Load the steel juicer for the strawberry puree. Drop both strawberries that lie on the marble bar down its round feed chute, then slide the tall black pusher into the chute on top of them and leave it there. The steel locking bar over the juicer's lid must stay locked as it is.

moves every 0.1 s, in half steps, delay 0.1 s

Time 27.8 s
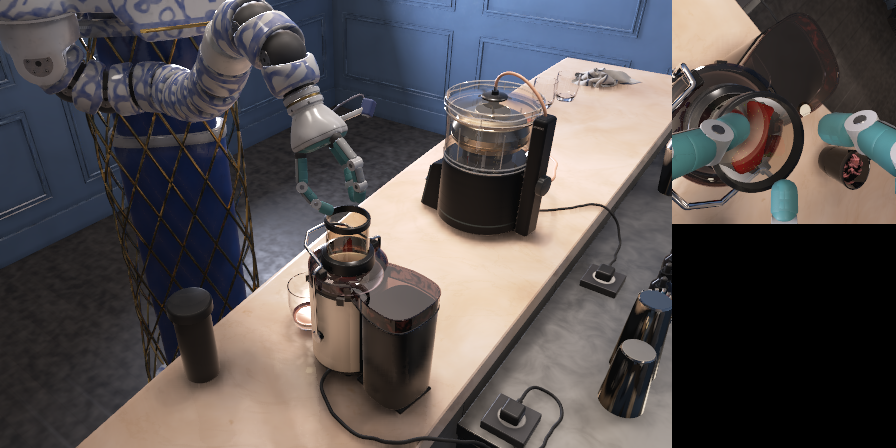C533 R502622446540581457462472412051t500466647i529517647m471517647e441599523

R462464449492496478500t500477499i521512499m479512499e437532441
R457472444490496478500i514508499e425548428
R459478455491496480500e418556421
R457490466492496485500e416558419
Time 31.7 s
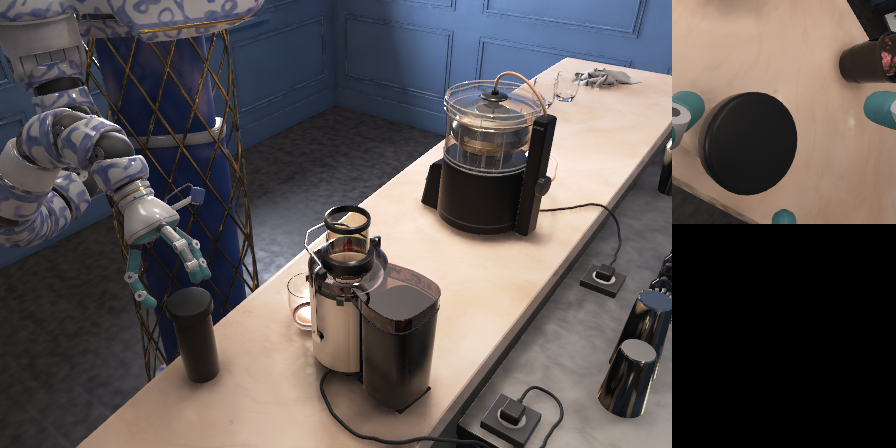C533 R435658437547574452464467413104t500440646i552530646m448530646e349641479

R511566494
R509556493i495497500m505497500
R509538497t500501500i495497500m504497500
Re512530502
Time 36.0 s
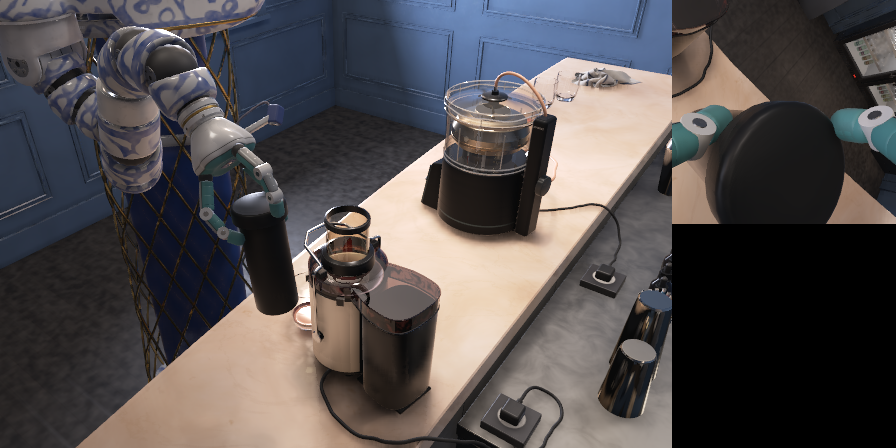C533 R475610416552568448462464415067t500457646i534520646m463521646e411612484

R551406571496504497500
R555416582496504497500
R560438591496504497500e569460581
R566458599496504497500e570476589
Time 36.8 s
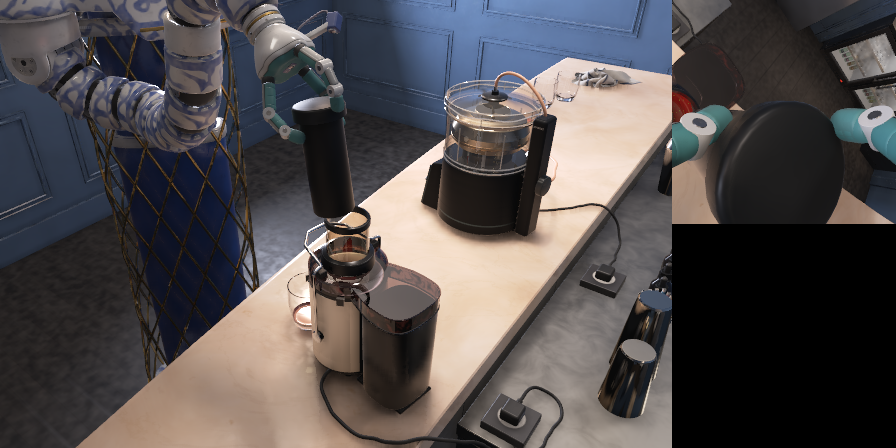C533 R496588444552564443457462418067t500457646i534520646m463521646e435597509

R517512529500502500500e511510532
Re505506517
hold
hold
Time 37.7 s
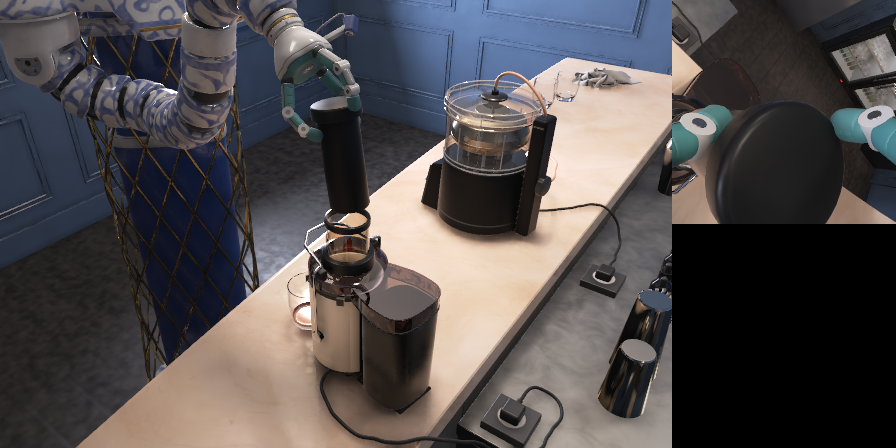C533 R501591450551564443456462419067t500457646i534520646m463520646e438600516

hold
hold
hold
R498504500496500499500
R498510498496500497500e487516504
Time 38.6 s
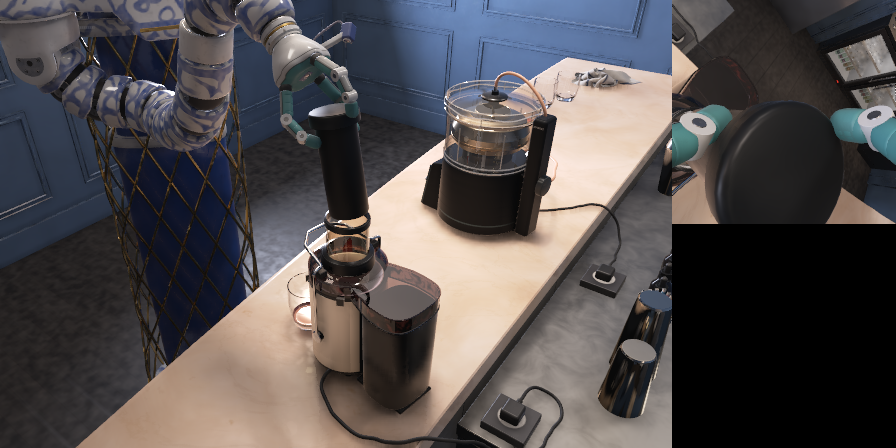C533 R500593449552562441456461419067t500457646i534520646m463520646e436603517

R497510506e495506507
R495510507e493508503
R493508507
R495506507502500502500
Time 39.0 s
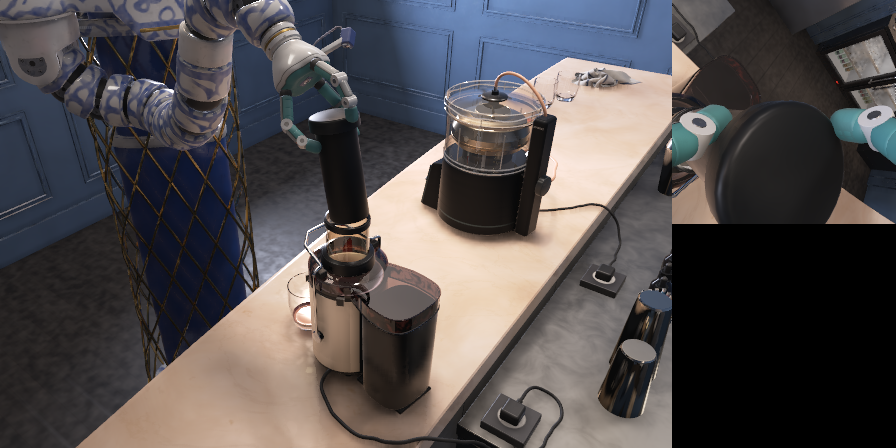C533 R500595449552562441456461419067t500457646i534520646m463520646e435604518

R499506504504500503500
R504506499505500505500t499514497i488492497e516482513
R508508491509502508500e528470517
R512506488510500510500e535456518
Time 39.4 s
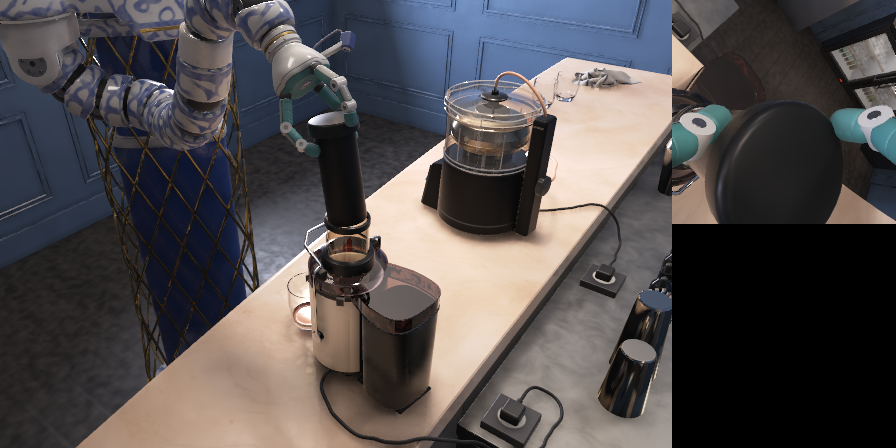C533 R500597449551564442456461419067t500457646i534520646m463520646e435604519

R513506486510500510500e536452514
R513510486512500510500
R512510488510500510500t499514497i489492497m518488494
R510518490509500510500e522470502
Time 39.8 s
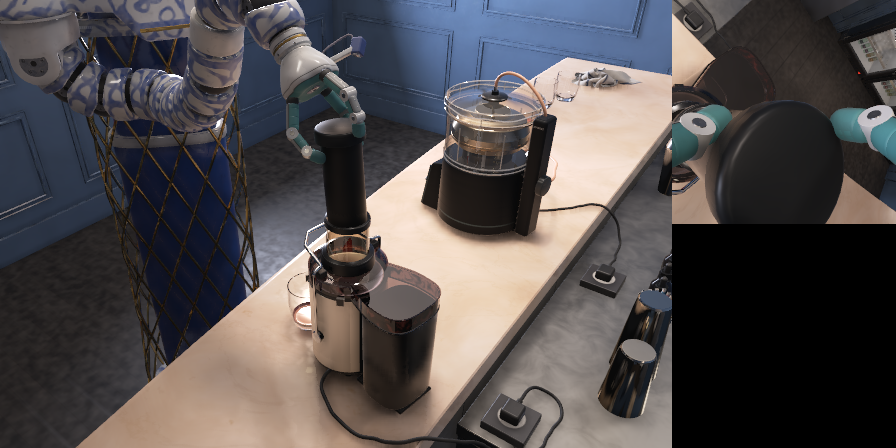C533 R502599446546572448459466416067t500457646i534520646m463520646e442594521

R507522493505500507500
R504528499503500505500
R500542500e500518510
R498548500
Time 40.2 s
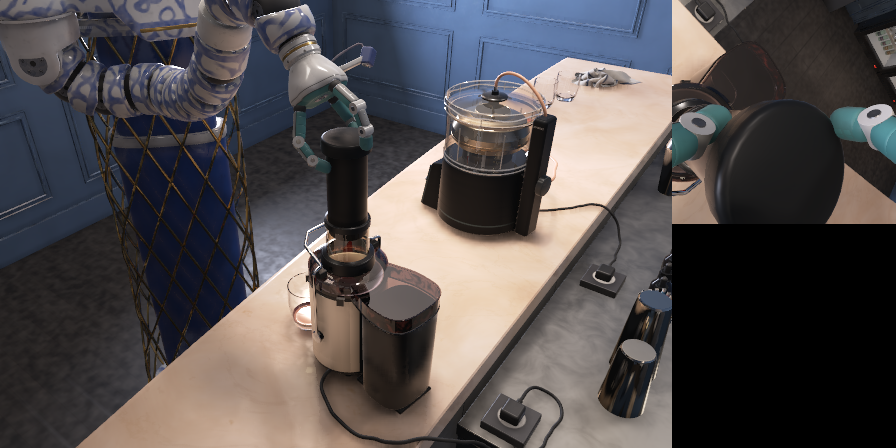C533 R504603445543575451460467414067t500457646i534519646m463520646e444592521

R498548502
R498544502
R500528502
hold
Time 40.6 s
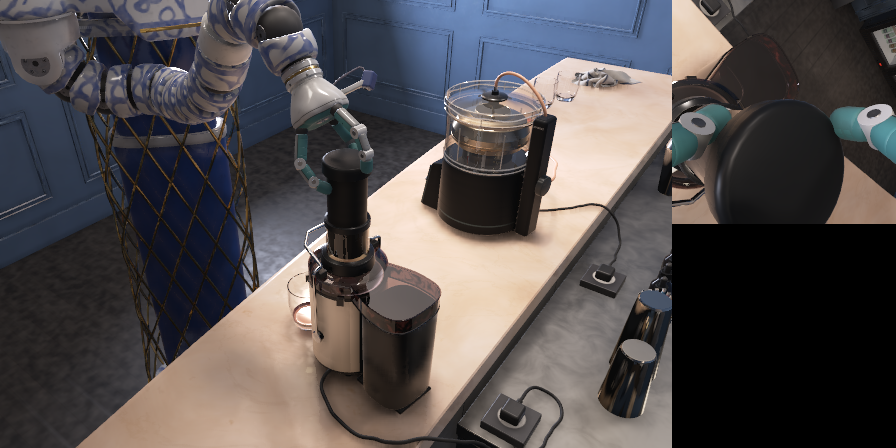C533 R504612445543576451461467414067t500457646i534519646m464520646e443598522

hold
Rt499514497i489494497
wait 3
R497500504
R497504504
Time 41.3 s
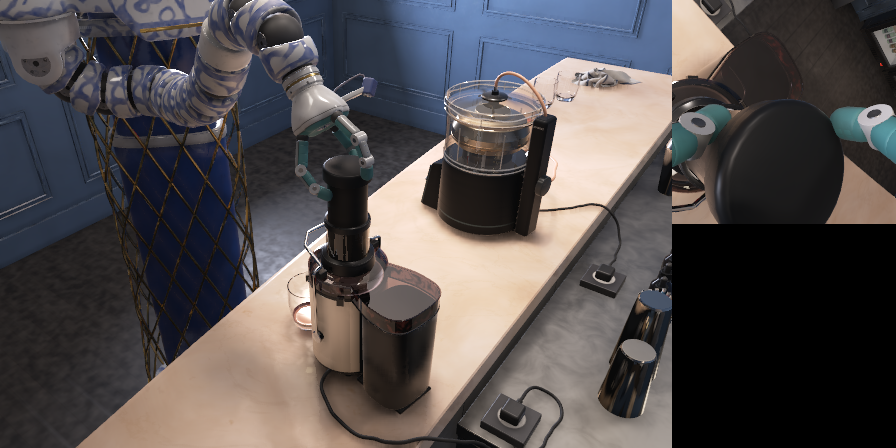C533 R504614445543576451460467414067t500457646i534519646m464520646e443599522

R497508504
R499510504
R500512502
R498512502
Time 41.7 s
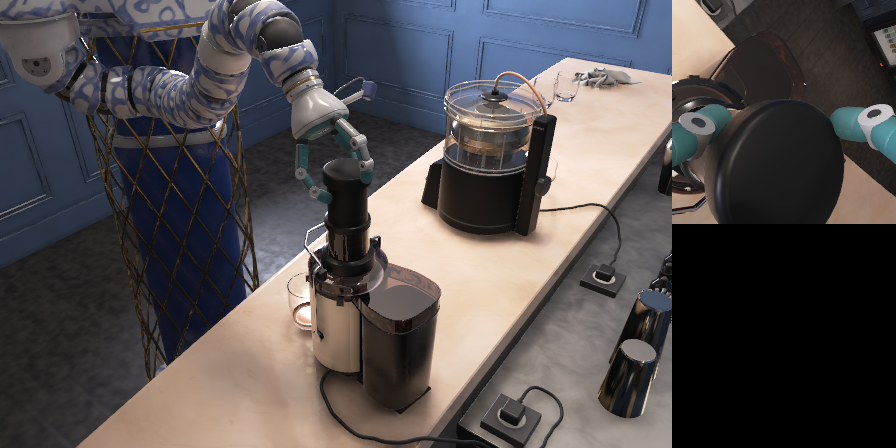C533 R504616445543576451460467414067t500457646i534519646m464520646e442600522

R498512502
R497510504
R497510504
R498510502t499515497i489494498m516487495
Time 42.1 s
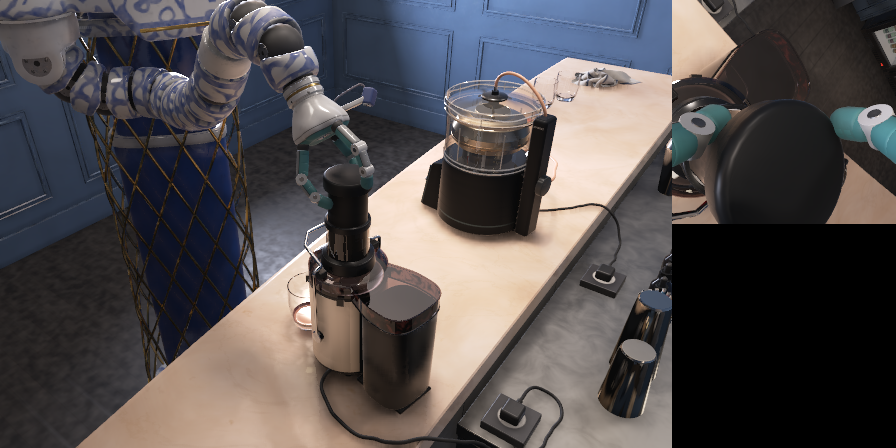C533 R504618445543576451460467414067t500457646i534519646m464520646e442602522

R498512502
R497512504t499514497
R497510504
R499510504
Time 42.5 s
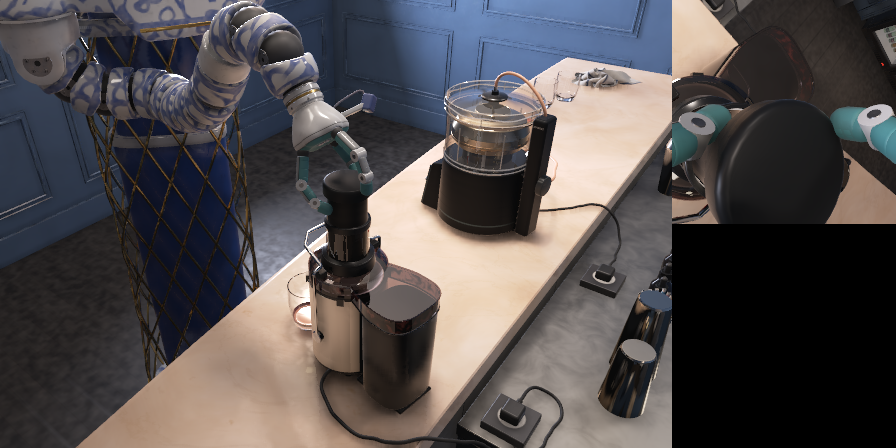C533 R504620445543576451460467414067t500457646i534519646m463520646e441604522

R500510502
R498510502e495514493
R497510504e492520488
R497510504e491524484
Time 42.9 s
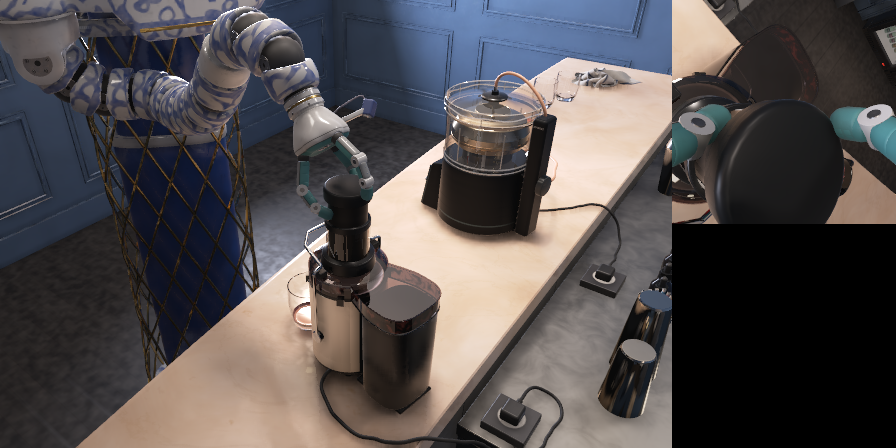C533 R504622445543576451460467414067t500457646i534519646m463520646e440606522

R498512502e492522485
R498496502e502494502
R500494500e503490507
hold
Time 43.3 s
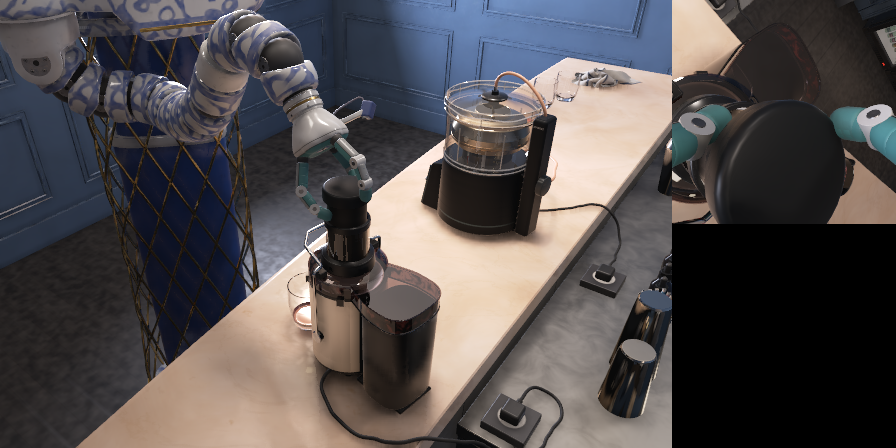C533 R504623445543576451460467414067t500457646i534519646m464520646e439608520

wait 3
Rt499510498i492496498m511490497
Rt500503499i497499499m504497499
Rt500499500i501501500m499501500
Rt500497500i503502500m498502500
Rt500495500i505502500m496502500
Rt500485500i516509500m487507500
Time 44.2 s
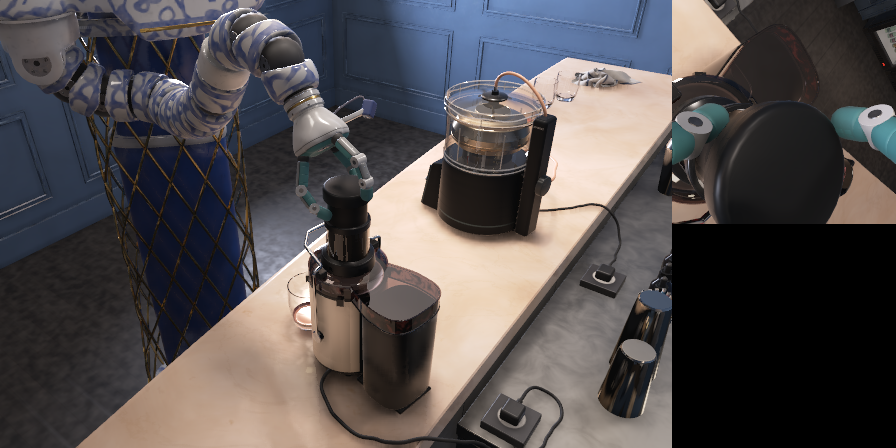C533 R504623445543576451460467414072t500454646i536520646m461522646e440607521

Rt500487500i514508500m489507500
Rt500493500i510506500
Ri503502500m498502500
hold
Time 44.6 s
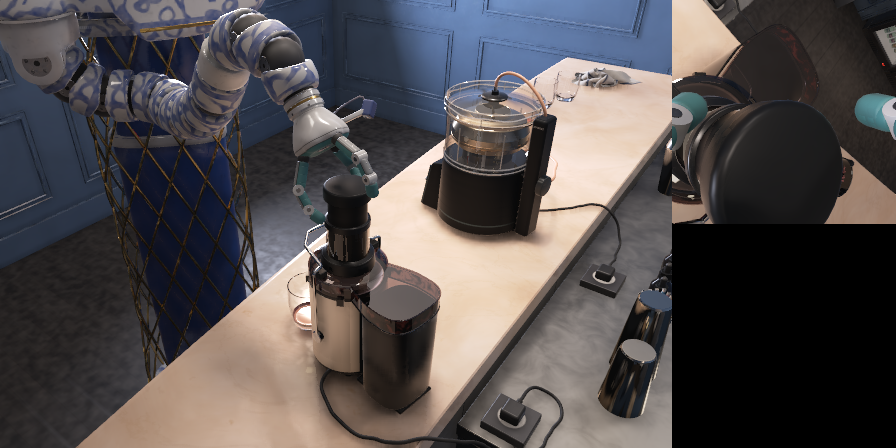C533 R504623445543576451460467414099t500442646i549528647m451528646e440607521

R498494502t500496501i504503500m496503501
R495474505t500490501i509506500m491506501
R492448509t500491500m491505500
R484416520
R475398530
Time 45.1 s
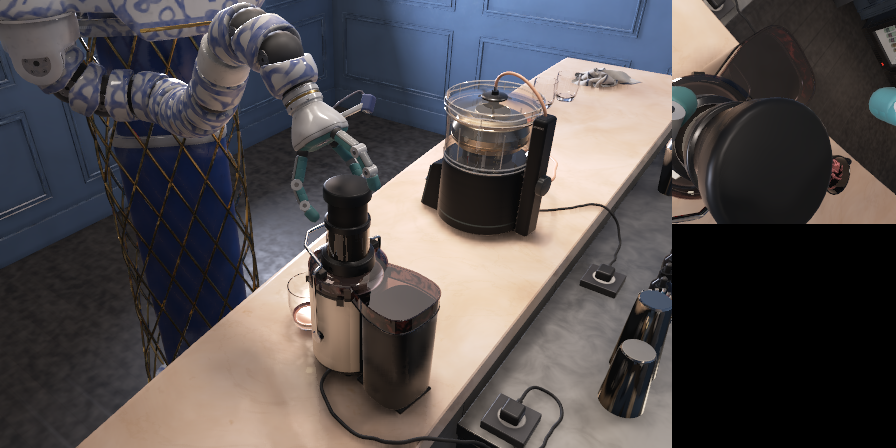C533 R503617445543576451461467414117t500433647i557533647m443533647e441603521

R458396546502502500500
R450406558e491446529
R450430558e489454541
R459448548e492458547
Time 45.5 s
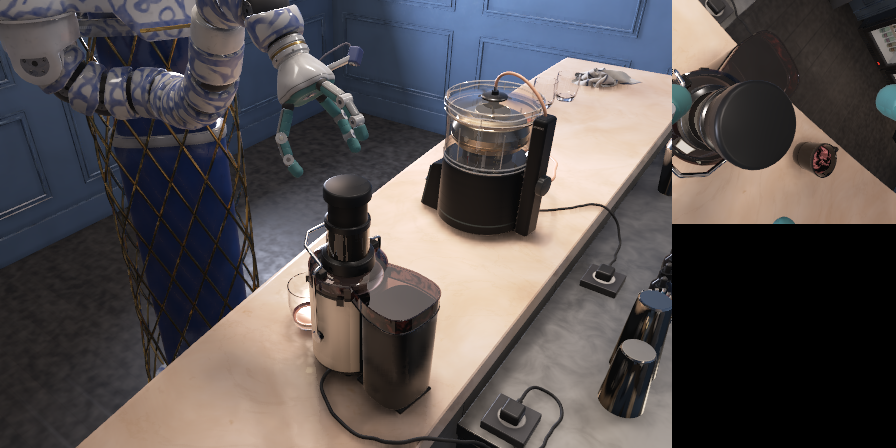C533 R498602452543576451460467414120t500432646i558534647m441534647e441595524

R475470530502500500500e496468536
R487486516
hold
hold
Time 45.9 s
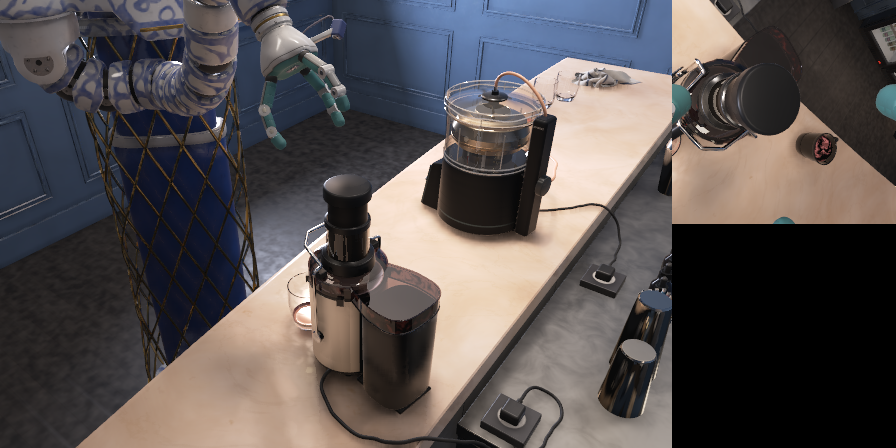C533 R492595458543576452460468414120t500432646i558534647m441534647e439589530

hold
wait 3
R499496504
hold
hold
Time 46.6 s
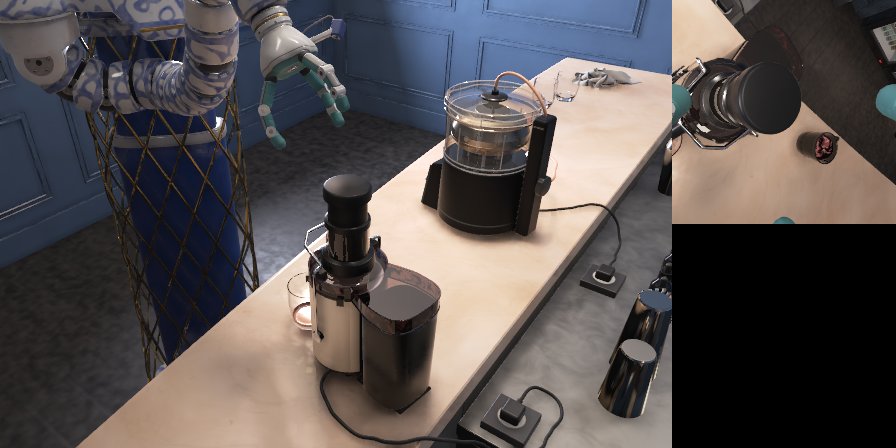C533 R492595458543576452460468414120t500432646i558534647m441534647e439589530

hold
hold
hold
hold
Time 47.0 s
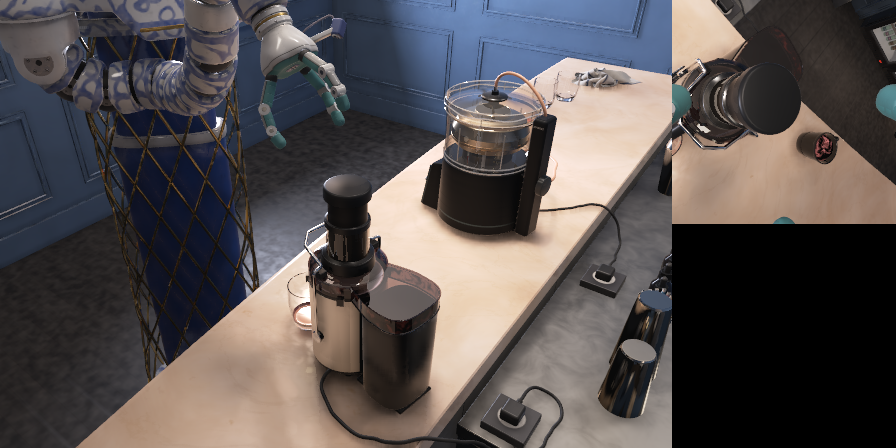C533 R493595458543576452460468414120t500432646i558534647m441534647e439589530

hold
hold
hold
hold
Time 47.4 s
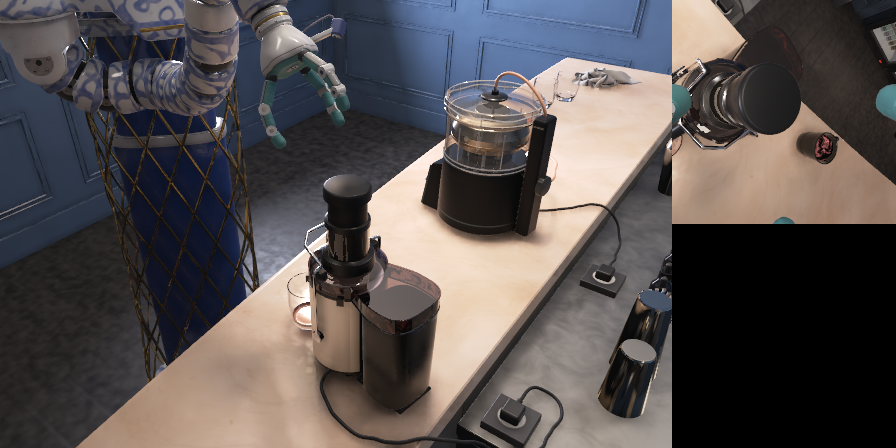C533 R493595458543576452460468414120t500432646i558534647m441534647e439589530

done
